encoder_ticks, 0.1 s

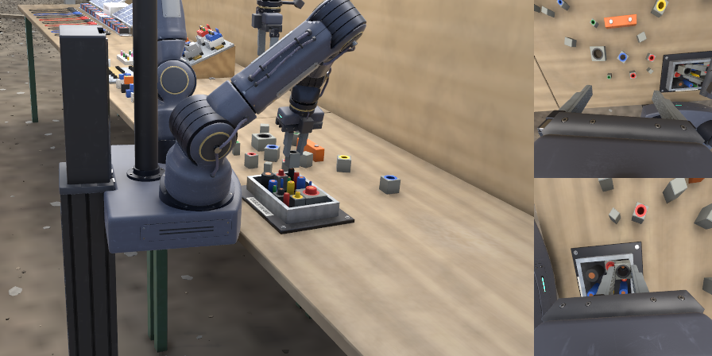R joints -15 54 36 102 -46 47 -23, 362 116 964, -4 24 -97, 99 16 0, 28. L joints -4 -3 -16 99 -21 80 -9, 350 365 1163, 0 0 -100, 0 -100 0, 110. Torso joints 575. Base. Camera -196 -1515 1534, 27 90 -35, 96 -27 5
1881,2660,2456,3209,1526,2579,1789,28,2001,2019,1868,3178,1813,2954,1951,110,575,0,0,2048

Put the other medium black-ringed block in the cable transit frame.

1880,2667,2454,3207,1523,2580,1784,19,2001,2019,1868,3178,1813,2954,1951,110,575,0,0,2048
